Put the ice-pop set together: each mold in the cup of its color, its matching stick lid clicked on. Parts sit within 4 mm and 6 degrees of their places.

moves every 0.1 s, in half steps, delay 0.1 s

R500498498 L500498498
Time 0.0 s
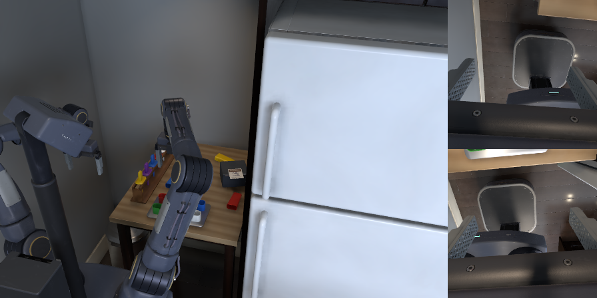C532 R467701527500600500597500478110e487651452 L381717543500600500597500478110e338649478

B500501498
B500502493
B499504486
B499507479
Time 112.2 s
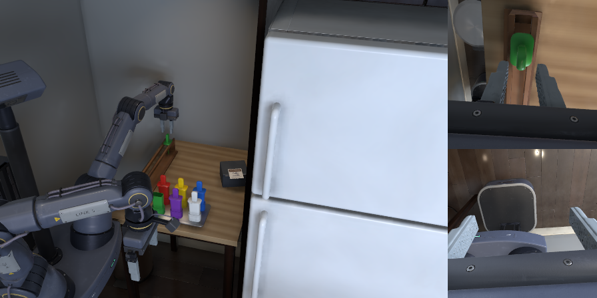C532 R458700424500600500479500402110e383651403 L440745665500600499597500477032e417677590

hold
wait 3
L498496496
hold
hold
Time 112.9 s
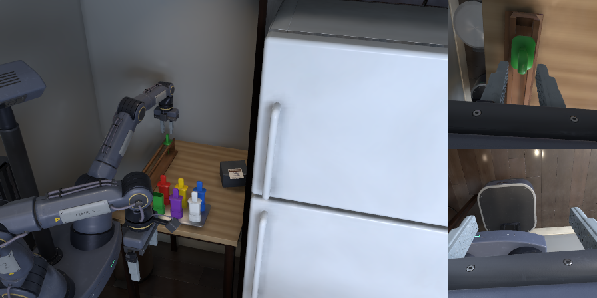C532 R458700424500600500479500402110e383651403 L440746665500600500597500477032e417677591

hold
L498514498
L498528498
L498536498
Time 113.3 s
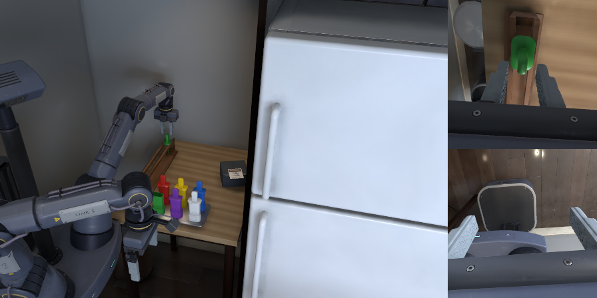C532 R458701424500600500479500402110e383651403 L440748665500600500597500477032e417677591

L498534500
L498534498
L498530498500498498474
L498518498
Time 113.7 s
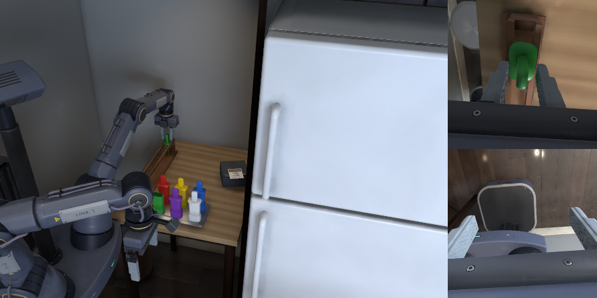C532 R458701424500600500479500402110e383651403 L440755665500600500597500477032e418679592

L496506500502500500500
hold
L498498498
hold
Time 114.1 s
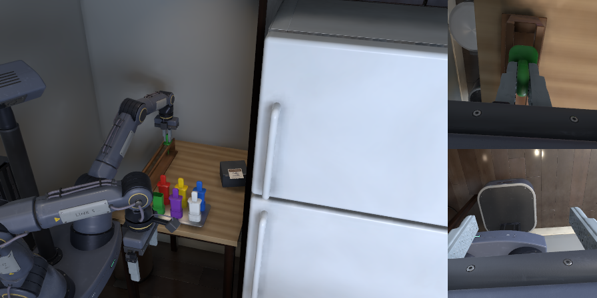C532 R458701424500600500479500402110e383651403 L440757665500600501597500477011e418679592

hold
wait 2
L498470498
L498438498
L498412500
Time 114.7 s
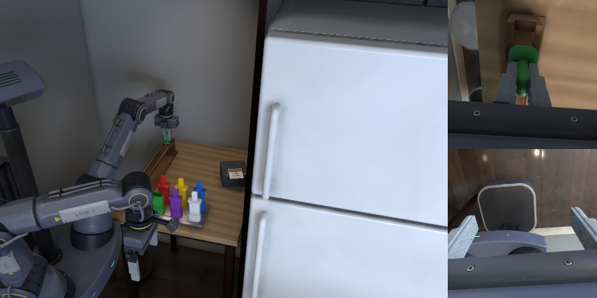C532 R458701424500600500479500402110e383651403 L440751665500600501597500477011e417677591

L500402494498502498500
L514412465494512494500
L529434431493522488500
L540456410491530486500
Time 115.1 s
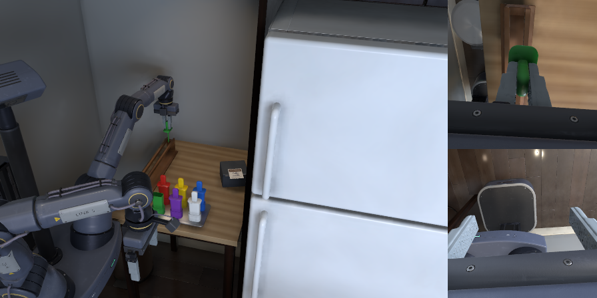C532 R458700424500600500479500402110e383651403 L442736660503600498596497472011e416674588

L543470402493534486500
L543482400493534488500
L539484396494536490500
L535488394496538490500
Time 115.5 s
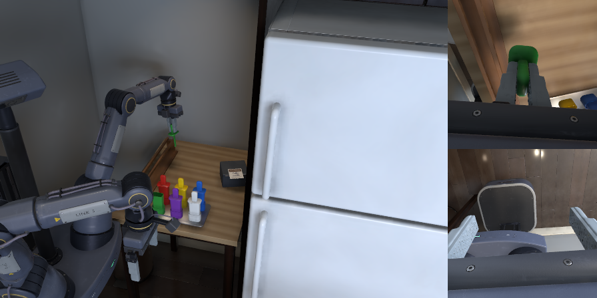C532 R458701424500600500479500402110e383651403 L452730640511599491586486450011e411662577

L529488393498538490500
L525490393498538492500
L521492391500538494500
L513494394502540496500
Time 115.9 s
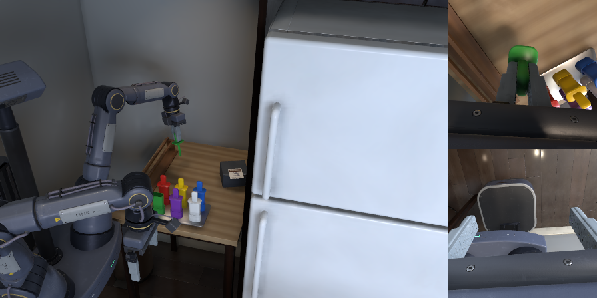C532 R458701424500600500479500402110e383651403 L458728617514598487567481428011e404654566

L507494392504540496500
L499496394506540498500
L491496391506542498500
L485498393506544500500
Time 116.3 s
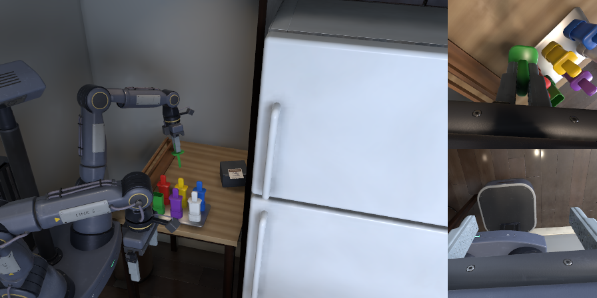C532 R458701424500600500479500402110e383651403 L460728592512598487539483409011e392648555

L477500395508546502500
L469500398510546504500
L461502402512546505500e447496469
L450504408514546507500
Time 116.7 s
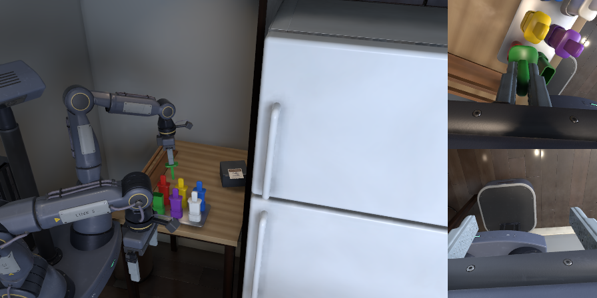C532 R458701424500600500479500402110e383651403 L455728573507599491511490401011e383647551

L446508419514544509500
L451512438512538509500
L460514458508526506500
L477508479504514504500
